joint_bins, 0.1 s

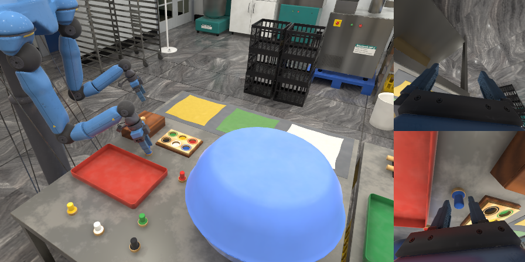R joints -1 4 117 0 -102 0, 509 -208 44, 34 0 -94, -2 100 0, 42. L joints 24 -14 133 5 -98 -12, 387 331 34, 37 6 -93, -17 98 0, 94. Torso joints 675. Base. Camera 749 -1204 846, -1 82 -58, 100 1 1

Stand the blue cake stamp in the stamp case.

128 127 126 128 131 128 114 128 128 128 128 128 128 255 128 128 128 128
